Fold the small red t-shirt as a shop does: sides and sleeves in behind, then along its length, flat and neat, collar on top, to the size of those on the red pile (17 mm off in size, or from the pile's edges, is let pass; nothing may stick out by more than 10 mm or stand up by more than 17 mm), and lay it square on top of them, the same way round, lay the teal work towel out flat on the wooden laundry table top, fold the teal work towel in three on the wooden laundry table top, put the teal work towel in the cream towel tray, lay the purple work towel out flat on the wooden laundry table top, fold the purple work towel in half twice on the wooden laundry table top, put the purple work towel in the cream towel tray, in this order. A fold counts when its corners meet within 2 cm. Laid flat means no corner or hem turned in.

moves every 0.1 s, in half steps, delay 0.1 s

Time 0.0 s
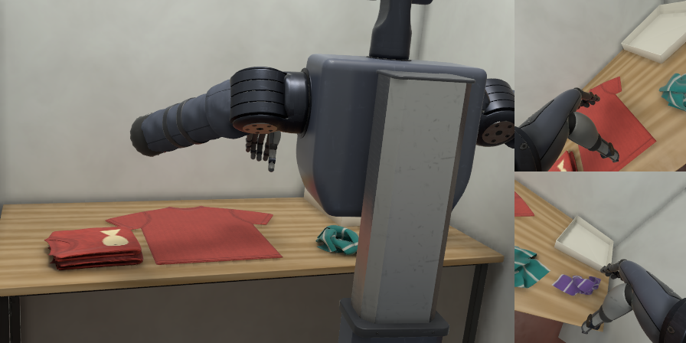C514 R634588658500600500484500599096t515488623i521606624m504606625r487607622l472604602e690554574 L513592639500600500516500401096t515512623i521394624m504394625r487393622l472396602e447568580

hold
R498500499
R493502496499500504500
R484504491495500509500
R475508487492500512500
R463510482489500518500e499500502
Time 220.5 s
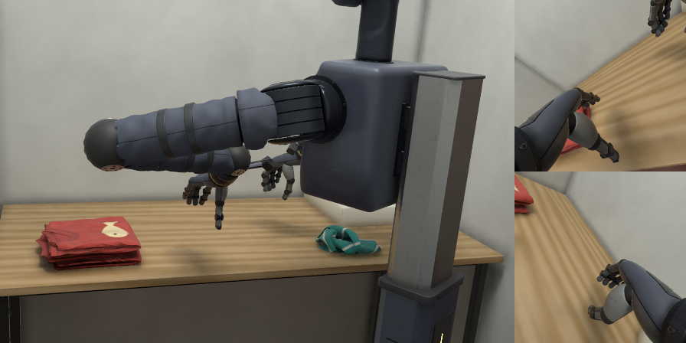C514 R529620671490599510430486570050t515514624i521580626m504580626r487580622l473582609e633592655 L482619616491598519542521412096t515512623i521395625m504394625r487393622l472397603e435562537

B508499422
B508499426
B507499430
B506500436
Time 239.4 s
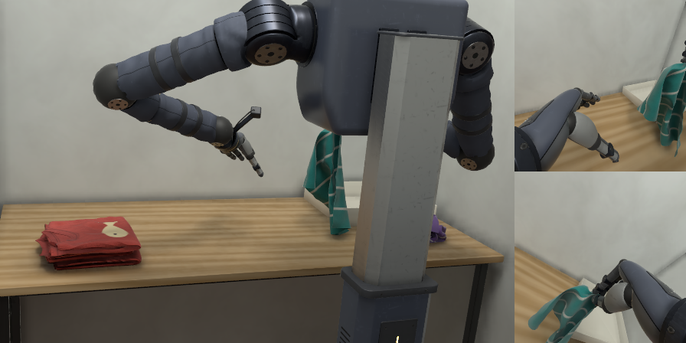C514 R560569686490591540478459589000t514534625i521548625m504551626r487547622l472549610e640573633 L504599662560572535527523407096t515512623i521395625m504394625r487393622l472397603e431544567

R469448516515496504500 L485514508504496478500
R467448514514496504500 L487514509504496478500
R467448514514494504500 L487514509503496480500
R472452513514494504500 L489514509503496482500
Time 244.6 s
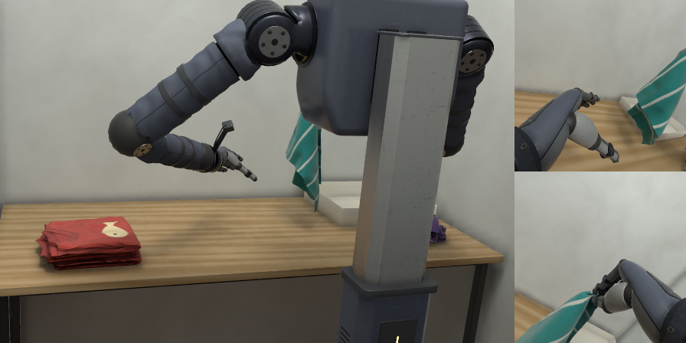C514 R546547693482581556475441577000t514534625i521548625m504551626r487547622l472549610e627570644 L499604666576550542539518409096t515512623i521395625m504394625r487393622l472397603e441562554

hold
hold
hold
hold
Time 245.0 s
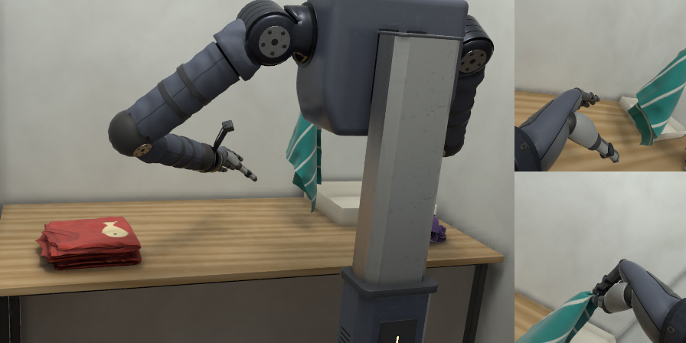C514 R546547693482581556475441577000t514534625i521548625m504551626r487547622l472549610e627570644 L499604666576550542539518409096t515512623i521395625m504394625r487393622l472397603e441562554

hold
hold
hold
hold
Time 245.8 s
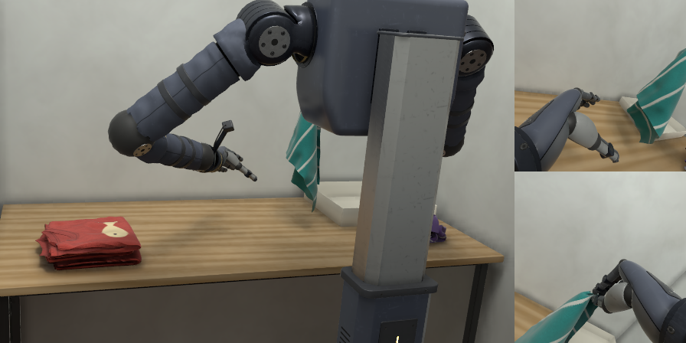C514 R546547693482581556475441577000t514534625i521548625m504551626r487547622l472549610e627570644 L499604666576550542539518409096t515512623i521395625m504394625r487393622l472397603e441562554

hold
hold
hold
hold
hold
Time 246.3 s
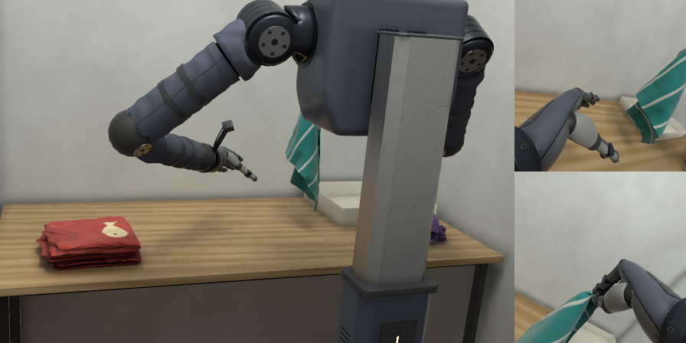C514 R546547693482581556475441577000t514534625i521548625m504551626r487547622l472549610e627570644 L499604666576550542539518409096t515512623i521395625m504394625r487393622l472397603e441562554

hold
hold
hold
hold
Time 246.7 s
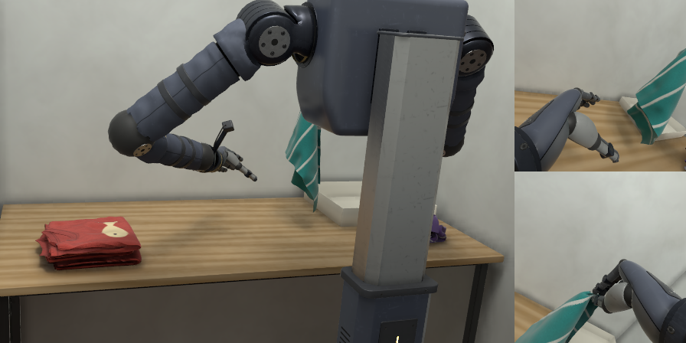C514 R546547693482581556475441577000t514534625i521548625m504551626r487547622l472549610e627570644 L499604666576550542539518409096t515512623i521395625m504394625r487393622l472397603e441562554

hold
hold
hold
hold
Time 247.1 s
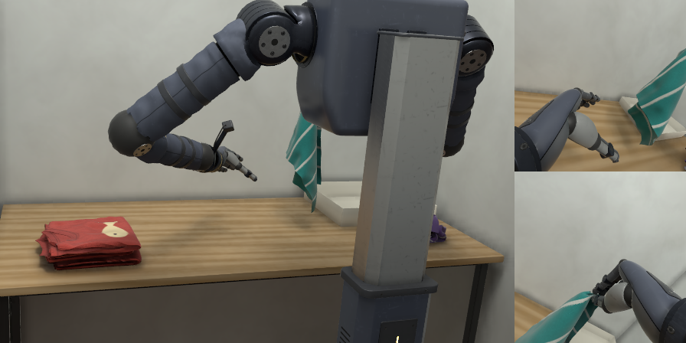C514 R546547693482581556475441577000t514534625i521548625m504551626r487547622l472549610e627570644 L499604666576550542539518409096t515512623i521395625m504394625r487393622l472397603e441562554

hold
L501500498
R494498498 L496500491499502502500
R488498497 L491498479498502508500
R477500494 L484498460496506515500
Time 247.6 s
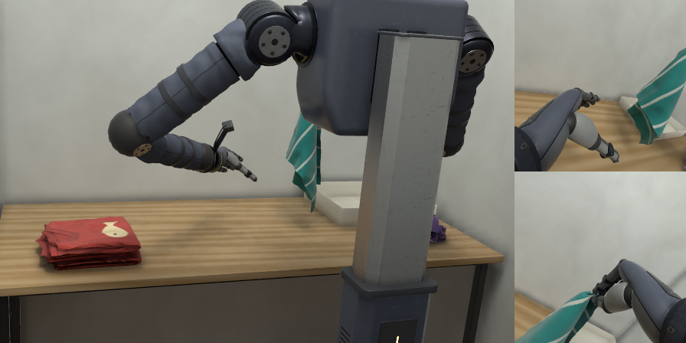C514 R546547693482581556475441577000t514534625i521548625m504551626r487547622l472549610e627570644 L499604665576550541538518409096t515512623i521395625m504394625r487393622l472397603e441562554

R463502492500502500500 L477498446494510523500
R451502489 L473500439492510529500
R443502489 L470502434492512531500
R441502488498502499500 L468502433489512532500
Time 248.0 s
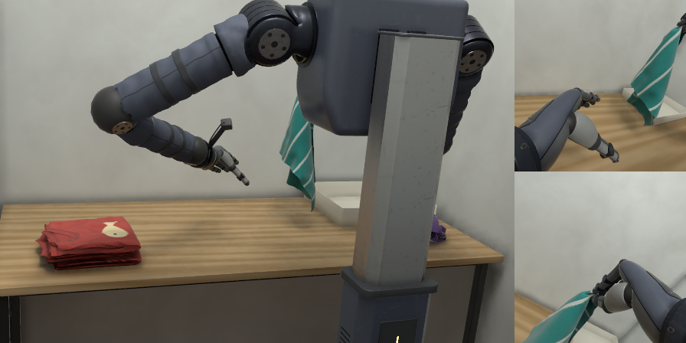C514 R537547691482581556476441577000t514534625i521548625m504551626r487547622l472549610e615571645 L493605652567566534529519406096t515512623i521395625m504394625r487393622l472397603e430544550

R440504486e439496504 L467504437489512532500
R440504486500502500500e441494503 L466506441492514531500
R441506488e442496499 L468508444494516531500
R439506488500502500500e443496495 L467508447498516531500
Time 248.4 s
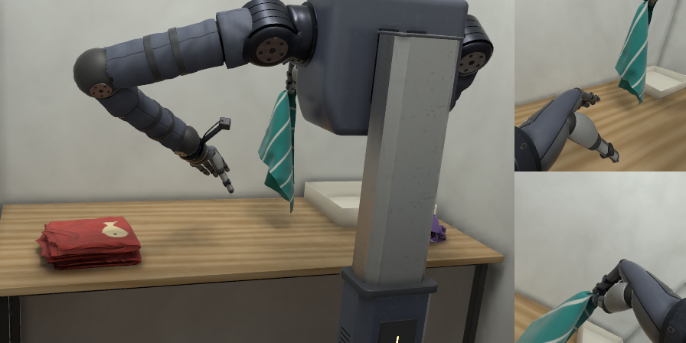C514 R524548688483581556477442578000t514534625i521548625m504551626r487547622l472549610e602570645 L486607639552582523515518403096t515512623i521395625m504394625r487393622l472397603e424529548

R440506486e444492493 L466512449502518530500
R440506486498502499500e444492493 L466516451502520530500
R439508488e444492491 L465520455502520530500
R439510488498502499500e449486497 L467520462503518528500
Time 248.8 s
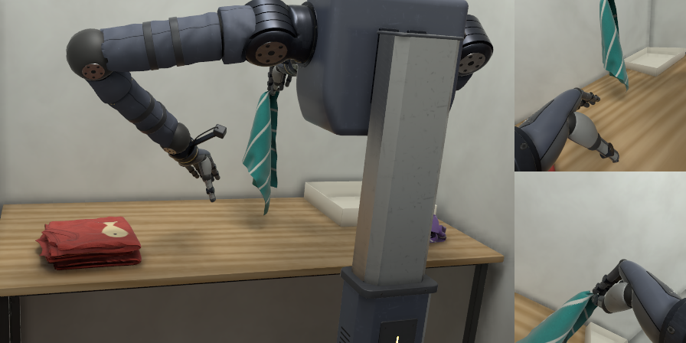C514 R512549686484582555477443579000t514534625i521548625m504551626r487547622l472549610e593569644 L479609629537591519500520402096t515512623i521395625m504394625r487393622l472397603e424524543

R441512488498502499500e458470511 L472520465502516523500
R441512488498502501500e463458523 L479516478502510517500
R441514488498502501500e462454525 L487510486501506511500
R443516489498504499500e459454520 L493504494500504506500
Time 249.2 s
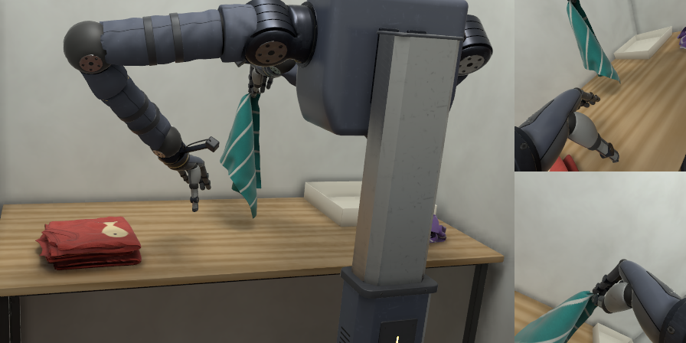C514 R499552683486583554479444580000t514534625i521548625m504551626r487547622l472549610e583563646 L472613622523596517485521403096t515512623i521395625m504394625r487393622l472397603e424521539

R445516489e458454516
R451514489498502499500e464458511
R463510492e471466509
R475506493e480476505
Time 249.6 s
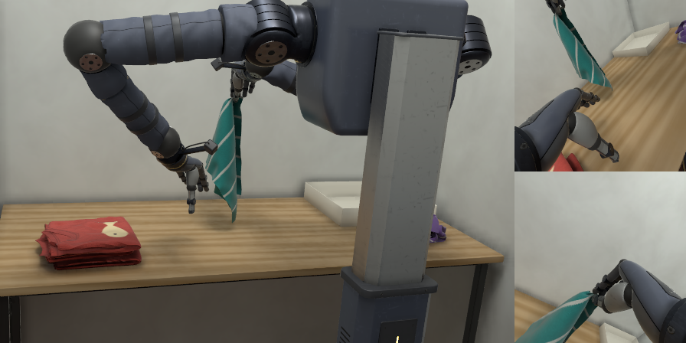C514 R487556681487583554480445581000t514534625i521548625m504551626r487547622l472549610e574553649 L471614621521596517483521404096t515512623i521395625m504394625r487393622l472397603e424520539

R486506496e488482505
R496504499e496486507
R504506499498500499500e504490509
R511512499498502499500e508494508
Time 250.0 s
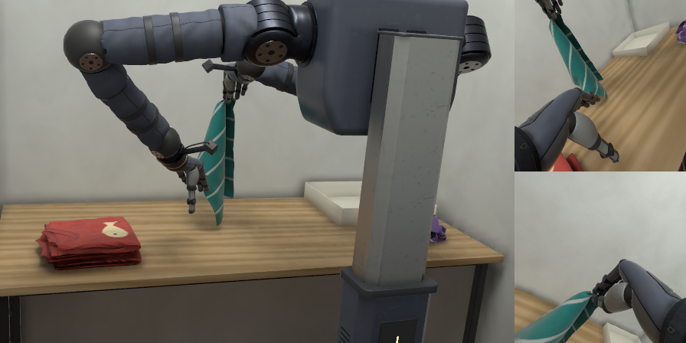C514 R484557680488584554481445581000t514534625i521548625m504551626r487547622l472549610e572549651 L471614621521596517483521404096t515512623i521395625m504394625r487393622l472397603e424520539

R516520500498502501500e514498510
R523528500496502499500e520502512
R529534500496504499500e520518501
R534540499496504499500e528528497
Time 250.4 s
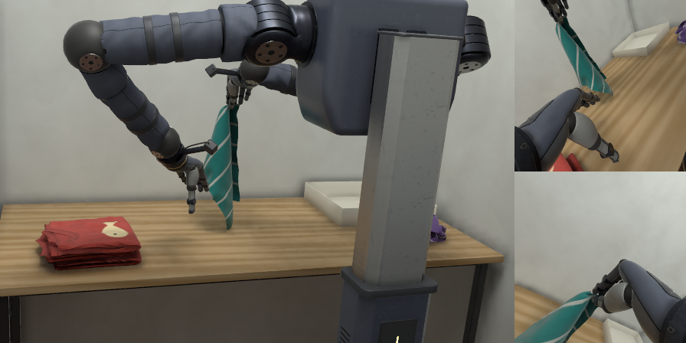C514 R487562680489585552482447583000t514534625i521548625m504551626r487547622l472549610e576550653 L471614621521596517483521404096t515512623i521395625m504394625r487393622l472397603e424520539

R540548498496504499500
R545550496494504498500
R551552497494506498500
R552552498494506498500
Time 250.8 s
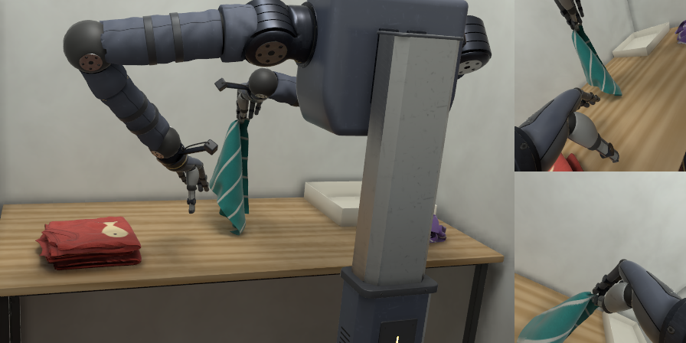C514 R496572679491587549484450585000t514534625i521548625m504551626r487547622l472549610e584557652 L471614621521596517483521404096t515512623i521395625m504394625r487393622l472397603e424520539

R553550496494504500500
R553548494492504500500e550522499
R555548494492504498500e550518499
R556548492492504498500e553520496
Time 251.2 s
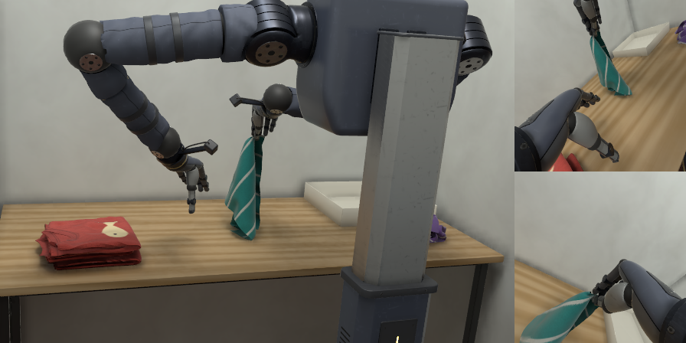C514 R508583678493589545487454588000t514534625i521548625m504551626r487547622l472549610e595562651 L471614621521596517483521404096t515512623i521395625m504394625r487393622l472397603e424520539

R556548492492504498500e553520494
R556546492492504498500e554518492
R558546493494502498500e554516492
R557546495494504500500e556514490
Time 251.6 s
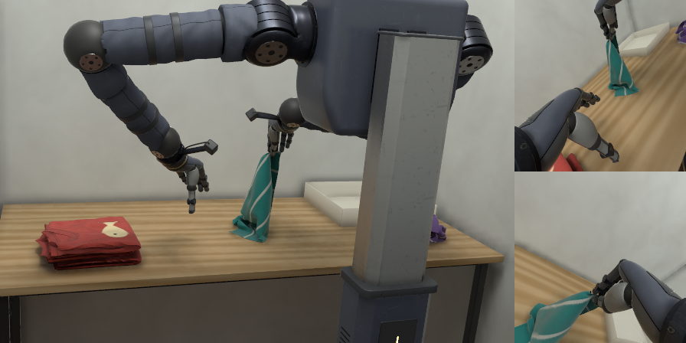C514 R520594676495591540489459591000t514534625i521548625m504550626r487547622l472549610e607566650 L471614621521596517483521404096t515512623i521395625m504394625r487393622l472397603e424520539

R557546495492504500500e553514489
R555546494492504498500e553510487
R556548492490502497500e553508487
R556546492490502499500e553506487
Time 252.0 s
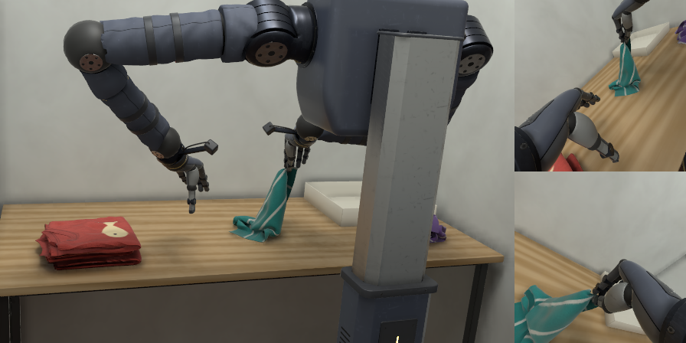C514 R531603675496593536491464593000t514534625i521548625m504550626r487547622l472549610e615568648 L471614621521596517483521404096t515512623i521395625m504394625r487393622l472397603e424520539

R556546492490504499500e554504486
R556548492490504499500e552502485
R556546492490502499500e552498485
R558546493490502499500e552498485
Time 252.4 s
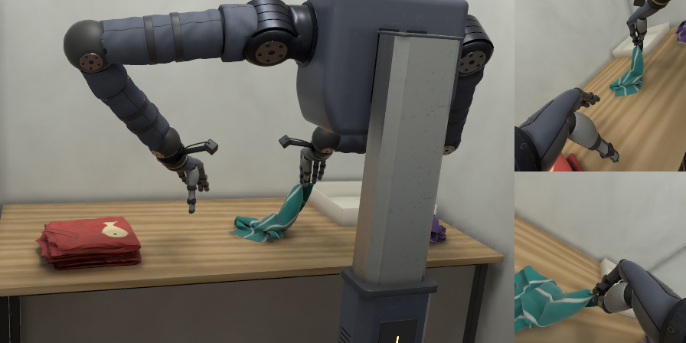C514 R543613673497596529493471595000t514534625i521548625m504550626r487547622l472549610e627569645 L471614621521596517483521404096t515512623i521395625m504394625r487393622l472397603e424520539

R557544495492504500500e550496484
R558546493492504498500e548494484
R560544493490502497500e547490486
R560544493490500499500e549488486
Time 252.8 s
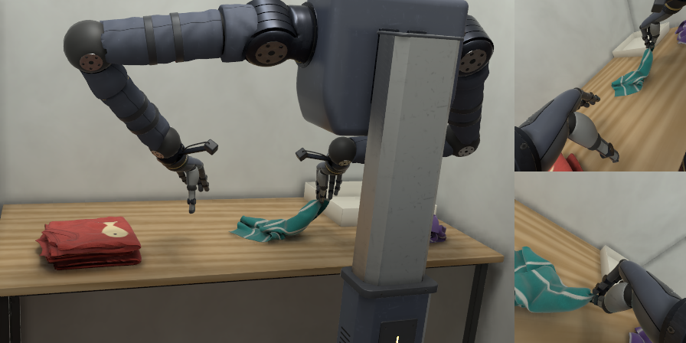C514 R557624671499598522494478597000t514534625i521548625m504550626r487547622l472549610e640567641 L471614621521596517483521404096t515512623i521395625m504394625r487393622l472397603e424520539

R560542493492500500500e549486486
R557540495492500500500
R553536496492500500500
R547530494494500500500
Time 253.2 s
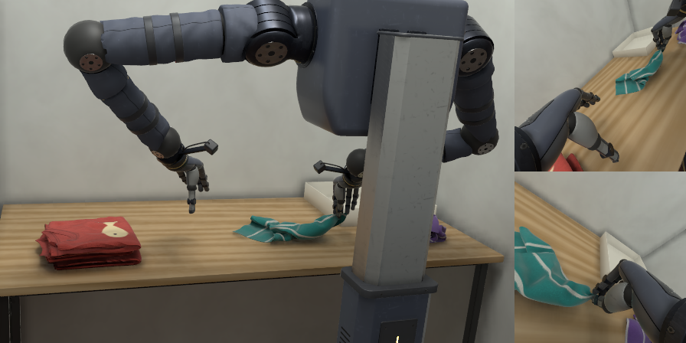C514 R570633669499599515494485599000t514534625i521548625m504550626r487547622l472549610e650564637 L471614621521596517483521404096t515512623i521395625m504394625r487393622l472397603e424521539

R541526495496500499500
R532520496496500499500
R525516499496500499500
R516510500
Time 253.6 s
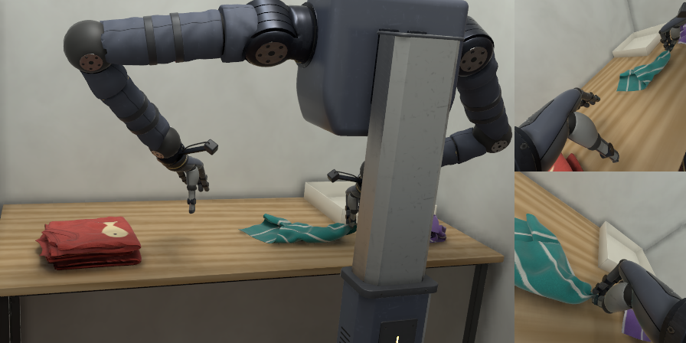C514 R578639668499599512494488599000t514534625i521548625m504550625r487547622l472549610e655562635 L471614621521596517483521404096t515512623i521395625m504394625r487393622l472397603e424521539

R511506499498500499500
hold
hold
R500500500
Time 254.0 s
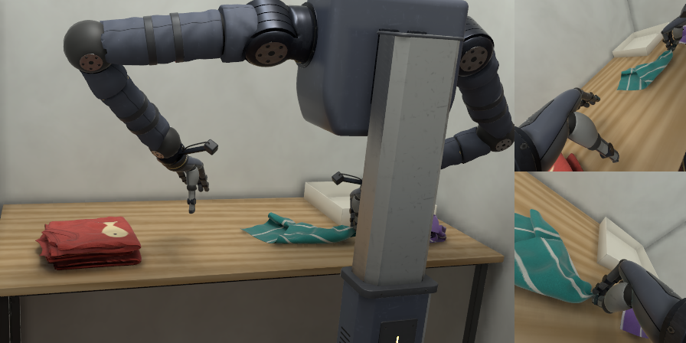C514 R580640668500599511494489599000t514534625i521548625m504550625r487547622l472549610e656562635 L471614621521596517483521404096t515512623i521395625m504394625r487393622l472397603e424521539

hold
Lt500494502i500504501m500504500r500504500l500504502
L503500503t500486502i500512501m500512500r500512500l501510505
L510502509t500487501i500511500m500512500r500512500l500510505
L518502519499502502500t500490500i500508499m500512500r500512500l500511503
L524502527499504504500t500492499i500508499m499512500r500512500l500511502
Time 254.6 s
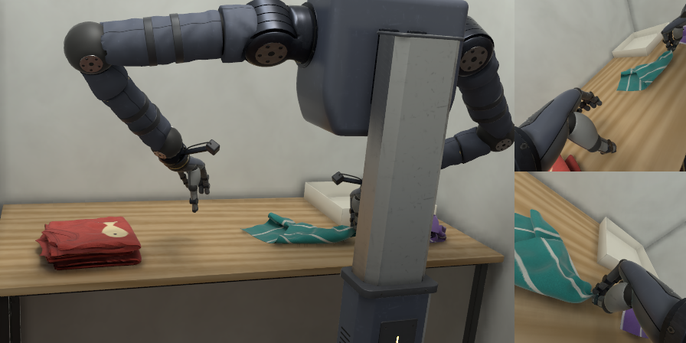C514 R580640668500599511494489599000t514534625i521548625m504550625r487547622l472549610e656562635 L473614623520596517482521404075t515498625i521409625m505407625r487406622l472409609e424522541

L535504539497506503500t500490500i500511500m499512500r500512500l500513501
L544506545497506503500t500488500i500512500m500512500r500512500l500505500
L548506550496506505500t500489500i500511500m500511500r500510500l500504500
L554508554498506506500t500492500i500505500m500505500r500505500l500503500
